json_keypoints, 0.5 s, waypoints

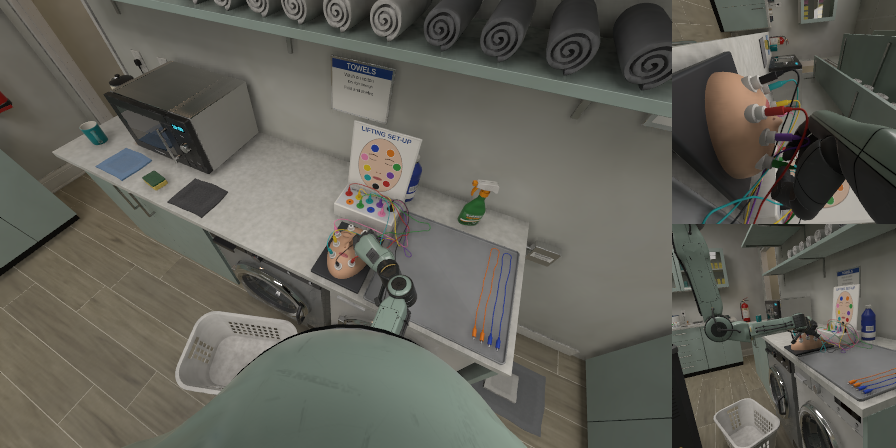R 648 -56 102, 78 -16 -61, 42 84 33, 3, tips 23 41 128, 24 72 130, 8 53 86, -13 49 77. Base. Camera 104 8 912, 60 7 -80, 11 -99 0
{"arm": {"points": [554.3, -37.0, 174.5, 643.1, -65.3, 98.1, 652.8, -45.9, 105.6], "thumb": [22.5, 40.7, 128.4], "index": [24.3, 72.5, 130.1], "middle": [8.0, 52.8, 86.4], "ring": [-13.3, 49.0, 76.8]}, "base": [0.0, 0.0, 0.000]}

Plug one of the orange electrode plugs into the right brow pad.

{"arm": {"points": [537.8, -94.9, 253.8, 616.3, -123.3, 166.7, 627.1, -102.5, 173.0], "thumb": [22.4, 39.7, 128.8], "index": [23.7, 73.4, 130.3], "middle": [8.1, 52.4, 89.2], "ring": [-13.3, 47.9, 80.0]}}
